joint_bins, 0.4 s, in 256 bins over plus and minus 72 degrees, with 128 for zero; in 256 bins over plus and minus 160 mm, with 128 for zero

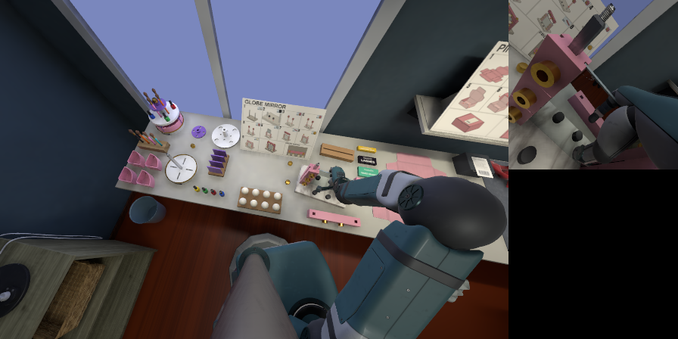R joints -54 47 118 -27 -9, 362 435 138, 13 1 -99, 48 88 7, 58, tips 15 10 125, 24 83 125, 6 83 125. Torso joints 766. Base. Head 80 67. Camera -50 231 913, 7 38 -92, 99 -17 0

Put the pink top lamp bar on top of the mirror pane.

128 107 135 143 126 155 128 128 128 128 128 128 128 128 128 128 128 128 128 128 128
